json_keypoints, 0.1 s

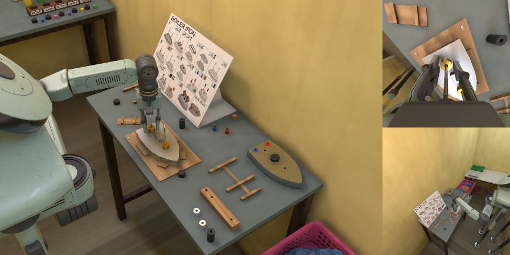R 603 253 67, 0 1 -100, 88 -47 -1, 31. Base. Camera 122 -726 1023, 41 62 -67, 83 -55 0
{"arm": {"points": [603.5, 252.3, 187.0, 580.8, 265.2, 67.2, 625.5, 241.1, 66.9]}, "base": [0.0, 0.0, 0.000]}

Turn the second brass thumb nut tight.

{"arm": {"points": [602.8, 253.0, 187.3, 577.7, 252.2, 67.2, 628.5, 254.1, 67.4]}, "base": [-0.1, -0.1, 0.000]}
